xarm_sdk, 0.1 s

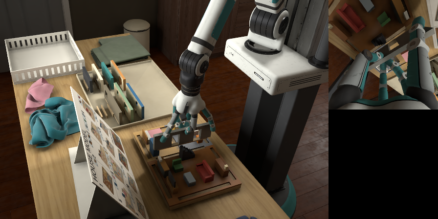R 482 189 135, 3 0 -100, -3 -100 0, 8, tips 0 -13 146, 95 -31 143, 6 9 146, -7 9 146, -89 -29 145. Base. Camera 920 954 867, -34 -73 -60, -92 40 3
arm.set_servo_cartesian([482.0, 188.7, 135.4, -179.9, -1.6, -1.6])
arm.set_gripper_position(44)
arm.move_thumb(0.0, -13.1, 145.8)
arm.move_index(94.9, -30.7, 143.3)
arm.move_middle(6.5, 9.4, 146.0)
arm.move_ring(-7.1, 9.4, 146.0)
arm.move_little(-88.9, -28.7, 145.0)
base.move(0.0, 0.0, 0.0)

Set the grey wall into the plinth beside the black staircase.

arm.set_servo_cartesian([482.2, 189.2, 117.3, -179.9, -1.7, -1.6])
arm.set_gripper_position(0)
arm.move_thumb(0.0, 1.6, 136.6)
arm.move_index(100.2, -32.8, 139.5)
arm.move_middle(0.5, -3.4, 138.1)
arm.move_ring(-1.8, -2.4, 138.9)
arm.move_little(-89.0, -28.7, 145.0)
base.move(0.0, -0.1, 0.0)
